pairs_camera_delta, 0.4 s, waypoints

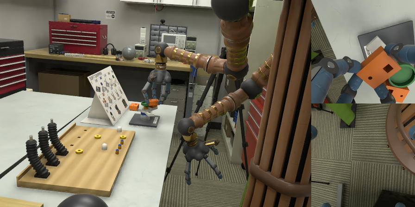R 240 322 1426, 36 76 53, -70 60 -38, 195, tips 0 -110 179, 109 0 179, 0 109 179, -109 0 179. L 15 -16 1565, -6 96 28, -93 5 -38, 56, tips 0 62 179, 18 0 178, 0 -14 178, -42 0 179. Base. Camera 1311, 7 -96 -28

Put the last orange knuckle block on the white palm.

R: position x=+0 y=+0 z=+0 rotation rx=+0.0 ry=+0.0 rz=-0.1 index index_x=+0 index_y=+0 index_z=+0 middle middle_x=+0 middle_y=+0 middle_z=+0 ring ring_x=+0 ring_y=+0 ring_z=+0 | L: position x=-1 y=+9 z=+2 rotation rx=+0.0 ry=+0.0 rz=+0.0 grip=-14 thumb thumb_x=+0 thumb_y=-16 thumb_z=-4 index index_x=-20 index_y=+0 index_z=-12 middle middle_x=+1 middle_y=+18 middle_z=-11 ring ring_x=+21 ring_y=+0 ring_z=-8 | base forward=+0 left=+0 turn_left=+0.0
